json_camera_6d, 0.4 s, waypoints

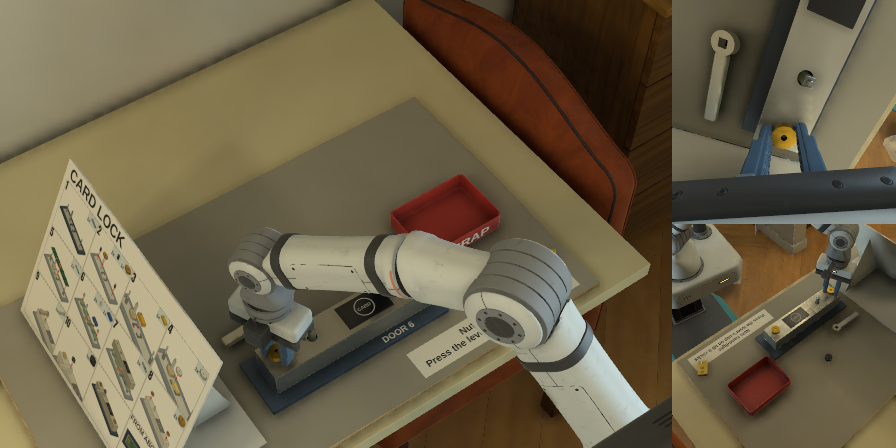R -86 184 1621, 4 61 79, 85 39 -35, 24. Camera 2261, -3 -61 -79
{"arm": {"position": [-0.086, 0.184, 1.621], "rotation": [0.517, -0.689, 0.507, 0.855, 0.386, -0.347], "gripper": 0.024}}

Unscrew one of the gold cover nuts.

{"arm": {"position": [-0.086, 0.184, 1.621], "rotation": [-0.432, -0.701, 0.568, 0.901, -0.364, 0.236], "gripper": 0.014}}
